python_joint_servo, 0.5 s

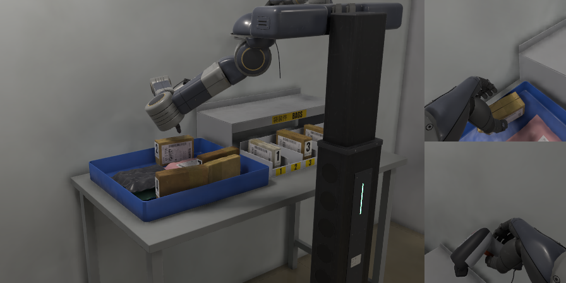R joints 50 79 -26 89 72 -89 11, 556 -277 1336, 33 32 -89, 89 20 40, 37, tips 15 17 124, 21 69 125, 4 70 125, -13 69 122, -28 67 109. L joints 51 59 -81 79 68 -52 15, 583 174 952, -8 -33 -94, -97 22 1, 66, tips 15 -6 125, 21 -87 125, 4 -88 125, -13 -87 122, -27 -90 109. Torso joints 661. Base. Camera -962 1107 1461, 77 -56 -30, -59 -81 -1
right.servo_j([0.868, 1.378, -0.461, 1.555, 1.249, -1.558, 0.184])
right.gripper.move(0.037)
right.move_thumb(0.015, 0.017, 0.124)
right.move_index(0.021, 0.069, 0.125)
right.move_middle(0.004, 0.070, 0.125)
right.move_ring(-0.013, 0.069, 0.122)
right.move_little(-0.028, 0.067, 0.109)
left.servo_j([0.897, 1.028, -1.417, 1.380, 1.193, -0.902, 0.263])
left.gripper.move(0.066)
left.move_thumb(0.015, -0.006, 0.125)
left.move_index(0.021, -0.087, 0.125)
left.move_middle(0.004, -0.088, 0.125)
left.move_ring(-0.013, -0.087, 0.122)
left.move_little(-0.027, -0.090, 0.109)
torso.move(0.661)
base.move(0.000, 0.000, 0.000)

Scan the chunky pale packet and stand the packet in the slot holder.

right.servo_j([0.869, 1.378, -0.461, 1.555, 1.250, -1.559, 0.184])
right.gripper.move(0.023)
right.move_thumb(0.016, 0.047, 0.116)
right.move_index(0.021, 0.054, 0.120)
right.move_middle(0.004, 0.062, 0.122)
right.move_ring(-0.012, 0.065, 0.120)
left.servo_j([0.896, 1.015, -1.423, 1.368, 1.181, -0.888, 0.258])
left.move_index(0.021, -0.088, 0.125)
